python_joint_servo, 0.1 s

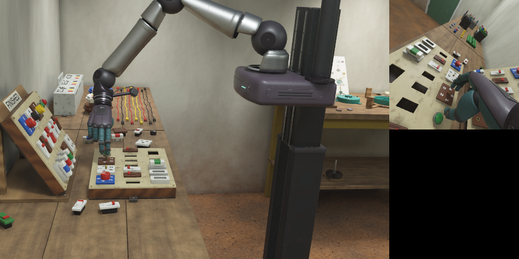R joints 22 72 16 72 29 49 -124, 581 -3 87, 0 0 -100, 7 100 0, 50, tips 15 14 125, 24 79 126, 6 79 125, -10 40 66, -21 39 59. Torso joints 848. Base. Camera 549 1355 559, -18 -94 -28, -98 17 6
arm.servo_j([0.388, 1.264, 0.275, 1.261, 0.500, 0.848, -2.164])
arm.gripper.move(0.050)
arm.move_thumb(0.015, 0.014, 0.125)
arm.move_index(0.024, 0.079, 0.126)
arm.move_middle(0.006, 0.079, 0.125)
arm.move_ring(-0.010, 0.040, 0.066)
arm.move_little(-0.021, 0.039, 0.059)
torso.move(0.848)
base.move(0.000, 0.000, 0.000)

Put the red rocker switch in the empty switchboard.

arm.servo_j([0.488, 1.252, 0.243, 1.256, 0.568, 0.832, -2.138])
arm.gripper.move(0.048)
arm.move_thumb(0.015, 0.014, 0.124)
arm.move_index(0.024, 0.078, 0.126)
arm.move_middle(0.006, 0.078, 0.125)
arm.move_ring(-0.010, 0.040, 0.065)
arm.move_little(-0.021, 0.039, 0.060)
base.move(0.000, 0.000, -0.001)
